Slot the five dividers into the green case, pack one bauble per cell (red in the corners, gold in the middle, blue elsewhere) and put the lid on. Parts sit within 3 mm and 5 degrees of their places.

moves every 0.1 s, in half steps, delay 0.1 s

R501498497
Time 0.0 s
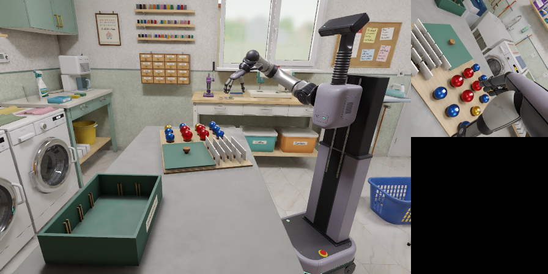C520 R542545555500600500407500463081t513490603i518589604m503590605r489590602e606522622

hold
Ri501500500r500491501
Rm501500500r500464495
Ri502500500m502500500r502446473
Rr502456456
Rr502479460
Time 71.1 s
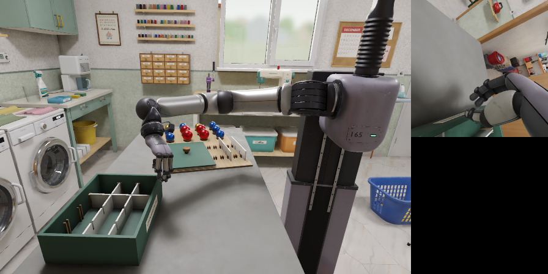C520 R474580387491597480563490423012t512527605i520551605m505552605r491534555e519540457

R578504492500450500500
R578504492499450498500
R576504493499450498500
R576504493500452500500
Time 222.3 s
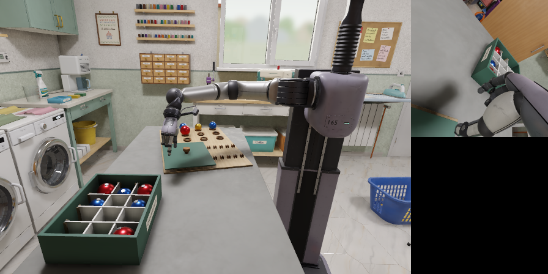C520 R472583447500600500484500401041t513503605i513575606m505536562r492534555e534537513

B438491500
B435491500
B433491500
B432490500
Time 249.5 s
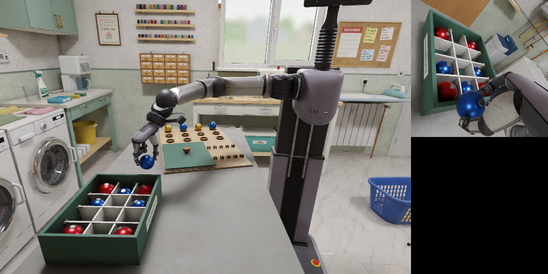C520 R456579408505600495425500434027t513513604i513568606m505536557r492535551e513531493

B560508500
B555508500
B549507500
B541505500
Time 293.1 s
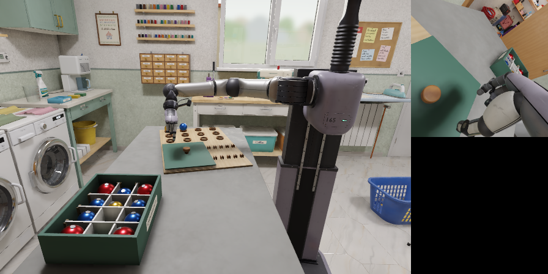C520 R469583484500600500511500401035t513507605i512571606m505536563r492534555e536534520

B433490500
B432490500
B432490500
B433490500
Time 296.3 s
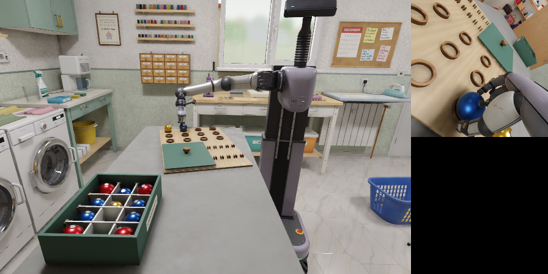C520 R470599571500600500511500401035t513507605i512571606m505536563r492534555e536540606

hold
Rt500504500i500496500
Ri500495500
Rt500504500i500500499
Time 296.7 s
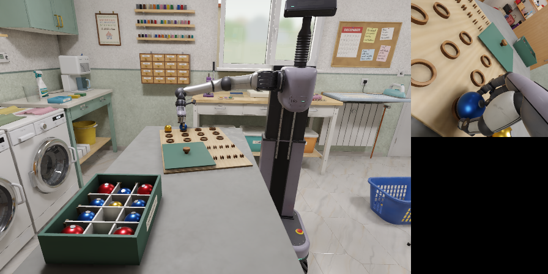C520 R470599571500600500511500401029t513511605i512568606m505536563r492534555e536541606

Rt500502500i500497500
Rt500503499i501495499m500500498r500500498
Rm500500497
Rt500504499r500500497
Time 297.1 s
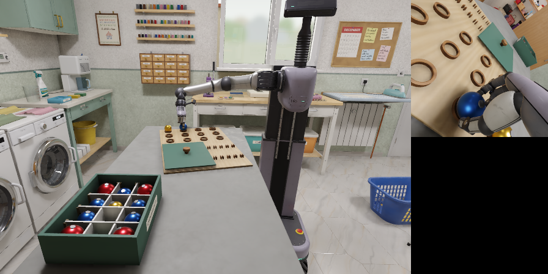C520 R470599571500600500511500401028t513512605i512567605m505536562r492534555e536541606

Rt500505500i500496500m500500497
Rr500501498
hold
hold
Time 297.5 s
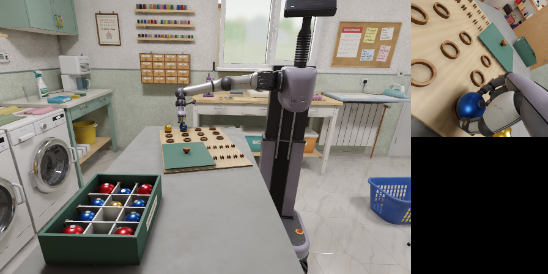C520 R470599571500600500511500401027t513512604i513566605m505536559r492534552e536540606

R503482497
R503464497
R503436497
R500416496e502472506
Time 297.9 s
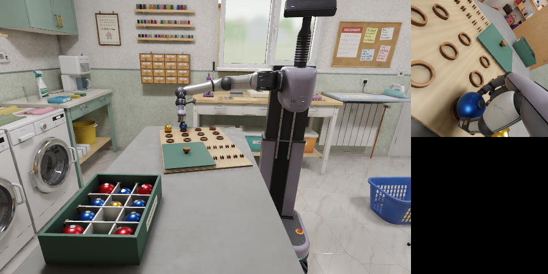C520 R470597571500600500511500401027t513512605i513566605m505536558r492535551e536539607

R493406477500508500500
R486410452500516500500
R475434417500526500500
R465462389500534500500
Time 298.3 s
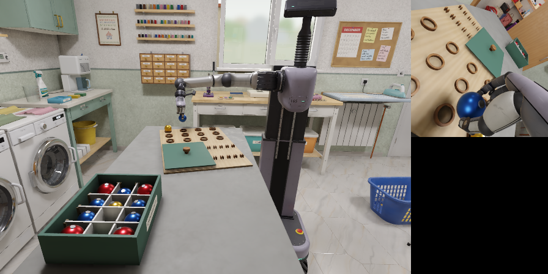C520 R469583568499600500507500400027t513512605i513566605m505536558r492535551e536534607

R458484373501540502500
R456494367499544503500
R455498365499544503500e457490450
R457498362499544503500
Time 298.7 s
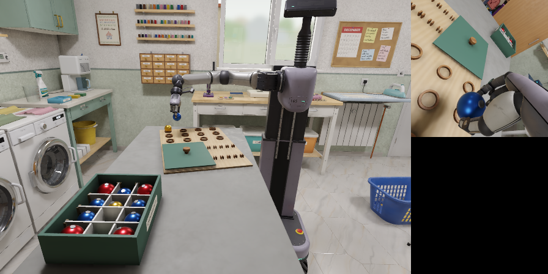C520 R462578550499600501487501401027t513512605i512566605m505536558r492535551e531530602

R455498363500544504500
R455498363500546504500
R455500363500546504500
R457500362498546505500
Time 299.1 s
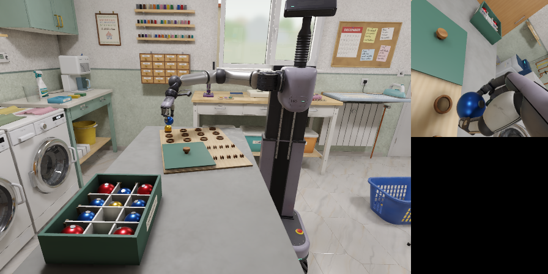C520 R455578529499600501463501407027t513512605i512566605m505536558r492535551e523528591

R456500367500544504500
R459498374500540504500
R467498395499534503500
R474500420499526503500
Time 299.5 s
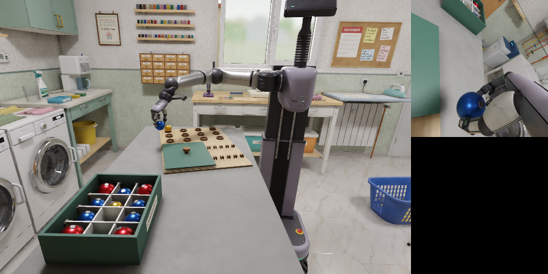C520 R447578507498600502441500419027t513512605i512566605m505536558r492535551e516527575

R486498452499518503500
hold
hold
hold
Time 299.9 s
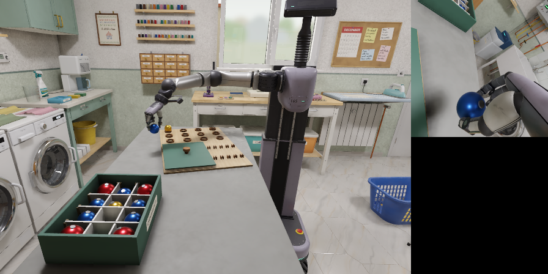C520 R444579497497600501432499426027t513512605i512566605m505536558r492535551e514529566

hold
hold
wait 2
R501498504
hold
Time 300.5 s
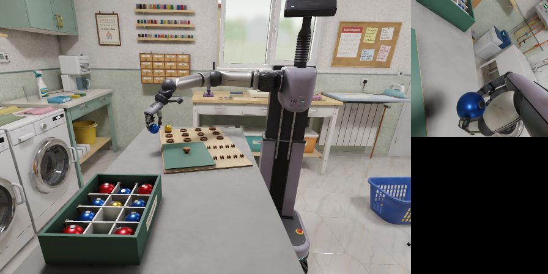C520 R444578497497600501432499427027t513512605i512566605m505536558r492535551e514529566

hold
hold
hold
B502500500
B507501500
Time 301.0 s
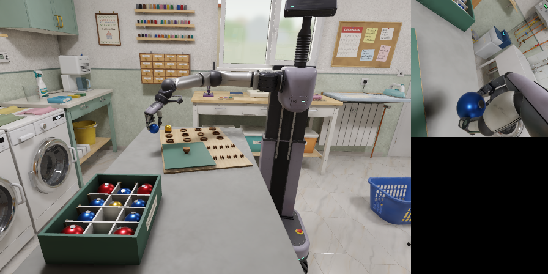C520 R444578497497600501432499427027t513512605i512566605m505536558r492535551e514529566

B514502500
B522503500
B529504500
B536506500
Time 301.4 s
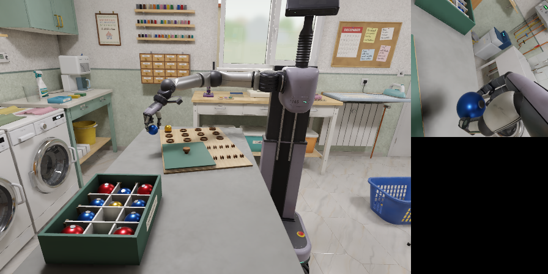C520 R443578490497600501432498427027t513512605i512566605m505536558r492535551e514529560

B543507500
B548507500
B553507501
B558508501
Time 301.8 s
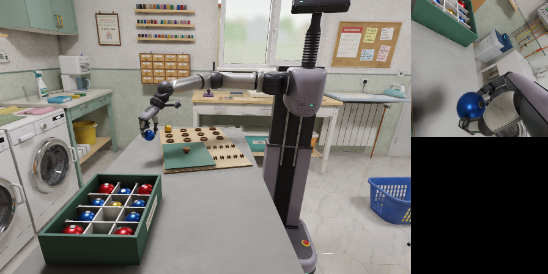C520 R444578470497600501432498427027t513512605i512566605m505536558r492535551e514529542

B562509500
B565510500
B567510500
B569510500
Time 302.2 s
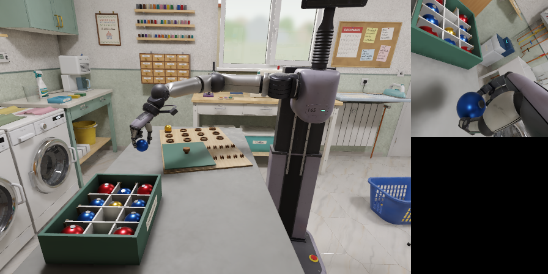C520 R444578442497600501432499427027t513512605i512566605m505536558r492535551e514529514

B570510501
B570510501
B568510500
B566509500
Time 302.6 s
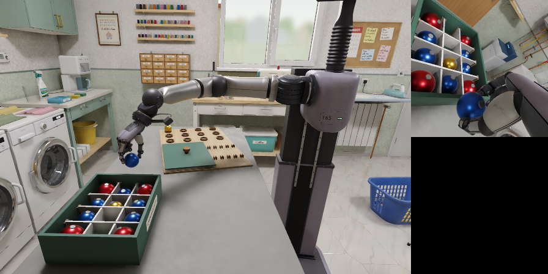C520 R444579410497600501432499427027t513512605i512566605m505536558r492535551e514529483

B564509500
B561509500
B557509501
B552508501
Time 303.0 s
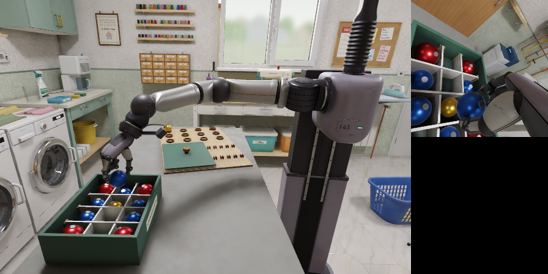C520 R444579382497600501432499427027t513512605i512566605m505536558r492535551e514529454

B547506500
B541505500
B534505500
B527504500
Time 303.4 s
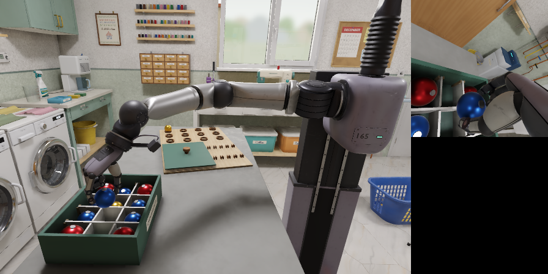C520 R444579361497600501432499427027t513512605i512566605m505536558r492535551e514529432

B520503500
B513502500
hold
hold
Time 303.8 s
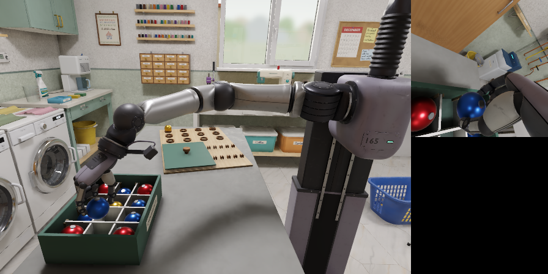C520 R444579353497600501432499427027t513512605i512566605m505536558r492535551e514529423

hold
hold
hold
hold
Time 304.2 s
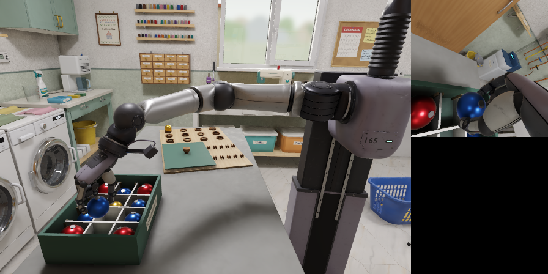C520 R444578354497600501432499427027t513512605i512566605m505536558r492535551e514529423

hold
hold
R495512498
R489530493500502500500
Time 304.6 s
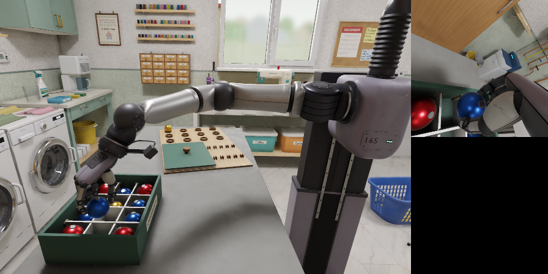C520 R444578354497600501432499427027t513512605i512566605m505536558r492535551e514529423

R489554493
R493572494
R497570499
R500560500
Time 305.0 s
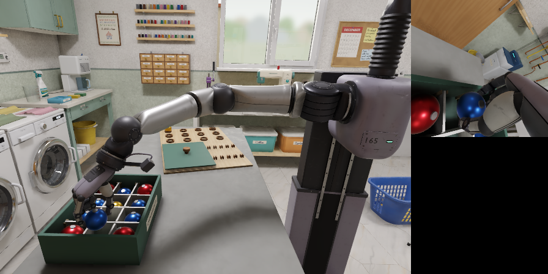C520 R442587353497600501432499427027t513512605i512566605m505536558r492535551e513530419

R501546502
R502534499t501503500i500496500m500500499
R502522499t500501500i500499500m500500499
Rt500499500i500501500m500500501
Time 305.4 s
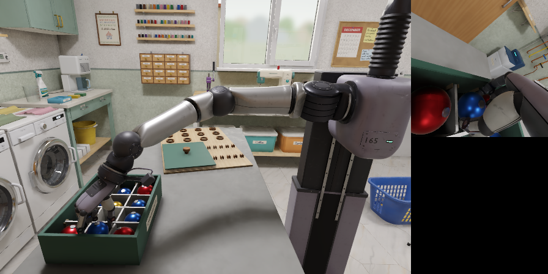C520 R442595353497600501431499427028t513511605i512566605m505536558r492535551e513532417

Rt500498500i500502500m500500501
Rt500497500i500503500
R504498499t500498500
hold
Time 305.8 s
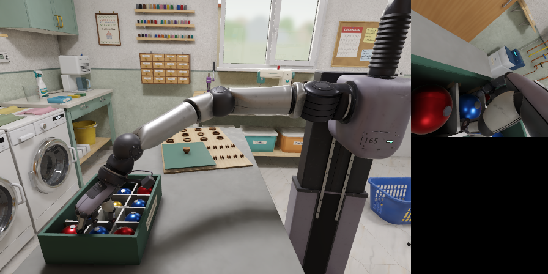C520 R441596353497600501431499427030t513509605i512568605m505536558r492535551e513533416

hold
Ri500503500
hold
R504498499
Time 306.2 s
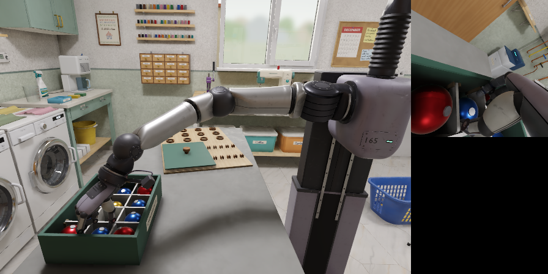C520 R441596353497600501431499427031t513509605i512568606m505536558r492535551e513532416

R505498496i501504500
hold
Rt500498500
hold
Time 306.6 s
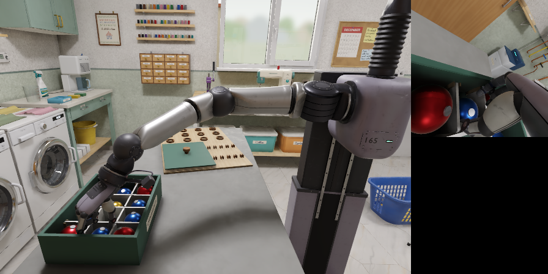C520 R442596353497600501431499427031t513509605i513569606m505536558r492535551e513532416

hold
R503488497i500504500
R504478499
R504468499i500504499
R504460499
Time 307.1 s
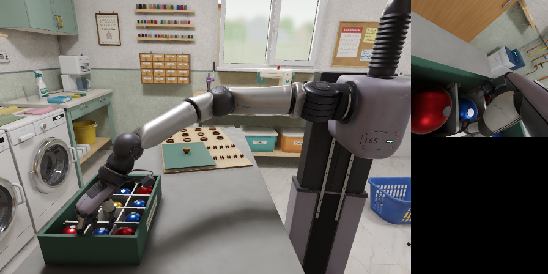C520 R442595353497600501431499427032t512509605i513569606m505536558r492535551e513532417

R504448499
R504436505i501500500m500500504r500499504
R503428531t500505500i500494501m500500503r500499503
R506428562500498500500t500502500i500496501m500500503r500499504
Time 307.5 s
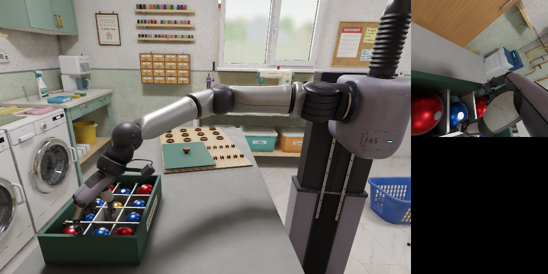C520 R442588353497600501432499427034t512508605i513573605m505536559r492534552e513531419

R508450593t500504500i500495500r500500501
R510474616499496498500t500499500i499500500r500500501
R512494628499496498500i500501500e528478592
R513504632499494498500t500499500e531484589
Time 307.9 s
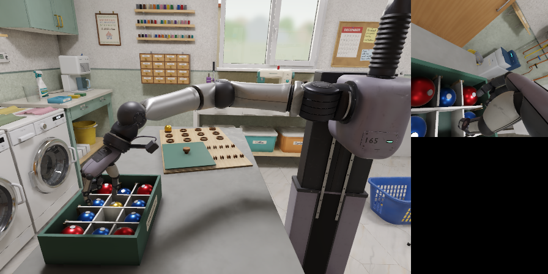C520 R442579365497600501432498427029t513511605i513567605m505536562r492534555e516528431

R512506634
R512508634499496498500
R512508634499496496500
R514508634500494496500
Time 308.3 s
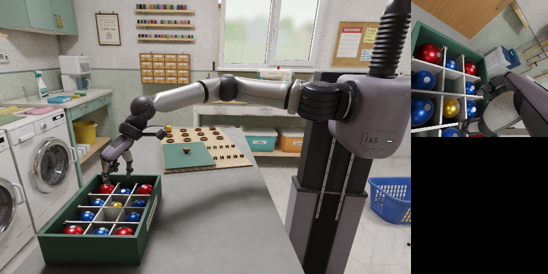C520 R444580387497600500434498425030t512510605i513569606m505536562r492534555e521526445

R513508632
R513508632501494497500
R512508628499496498500
R512508622499496498500
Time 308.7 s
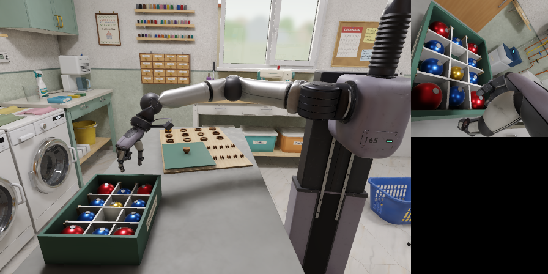C520 R446581409499600500436500423030t512510605i513569606m505536562r492534555e528528455

R510506599
R509504574
R506502543
R503500520
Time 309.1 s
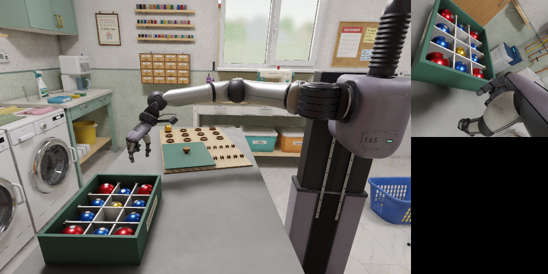C520 R447583426500600500438499422030t512510605i513569606m505536562r492534555e532530461

hold
hold
R502498499500498500500
hold
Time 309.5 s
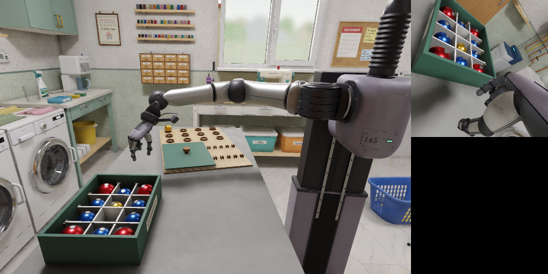C520 R447583429500600500438500422030t512510605i513569606m505536562r492534555e533531461

hold
hold
hold
B498500500
B493499500
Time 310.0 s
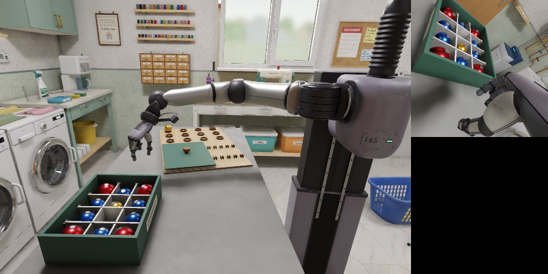C520 R447583429500600500438500421030t512510605i513569606m505536562r492534555e533531461

B485498500
B477497500
B470496500
B463494499
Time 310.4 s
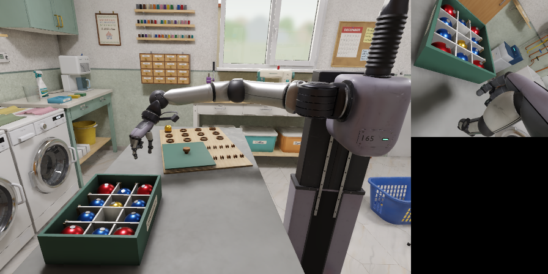C520 R447583435500600500438500421030t512510605i513569606m505536562r492534555e533531467

B456493499
B451493499
R503498501 B446493499
B441492499
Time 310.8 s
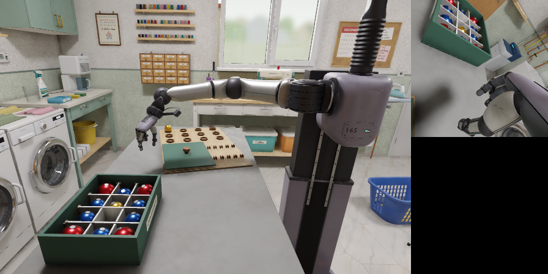C520 R447583454500600500438500421030t512510605i513569606m505536562r492534555e533531486

B437491500
B434490499
B432490499
B431490499
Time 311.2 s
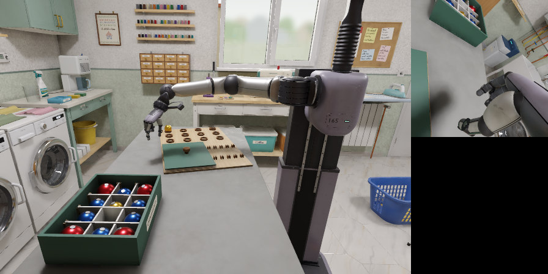C520 R448583483500600500438500422030t512510605i513569606m505536562r492534555e533531514

B431490499
B431491499
B432491499
B435491499
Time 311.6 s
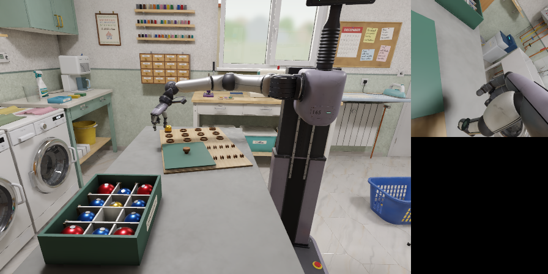C520 R448583514500600500438500422030t512510605i513569606m505536562r492534555e533531546

B438491499
B442492499
B447492500
B452493500
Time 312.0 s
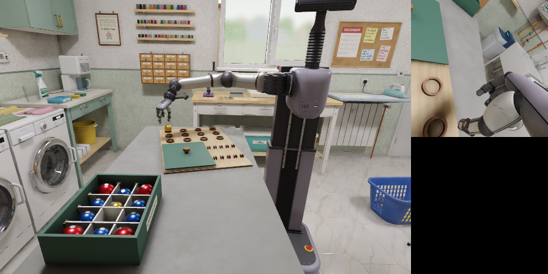C520 R448583543500600500438499422030t512510605i513569606m505536562r492534555e534531574

B458494499
B465495499
B472496500
B479497500
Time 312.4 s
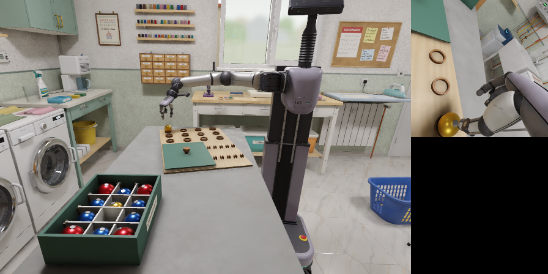C520 R448583563500600499437499422030t512510605i513569606m505536562r492534555e534531593

B487498500
hold
hold
hold
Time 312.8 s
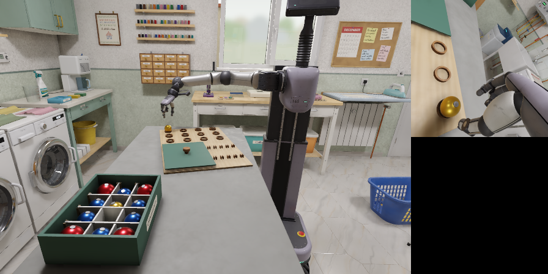C520 R448583569500600499437499422030t512510605i513569606m505536562r492534555e534531600

hold
hold
hold
hold
